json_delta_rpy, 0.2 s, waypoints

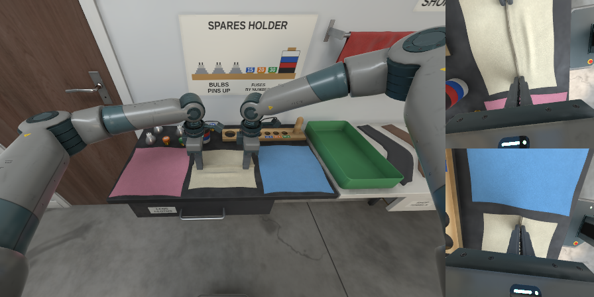R 602 -92 813, 0 0 -100, -100 0 0, 3. L 599 93 813, 0 -1 -100, -100 -1 0, 3. Base. Head 0 42. Camera 138 0 1326, 74 0 -67, 0 -100 0

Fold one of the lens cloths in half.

{"right": {"position": {"x": 0.1, "y": -0.8, "z": 2.0}, "rotation": {"roll": -0.1, "pitch": 0.0, "yaw": 0.1}, "grip": 0.03}, "left": {"position": {"x": 0.1, "y": 0.1, "z": 1.9}, "rotation": {"roll": 0.0, "pitch": 0.1, "yaw": 0.0}, "grip": 0.03}, "base": {"forward": 0.2, "left": 0.2, "turn_left": 0.0}}
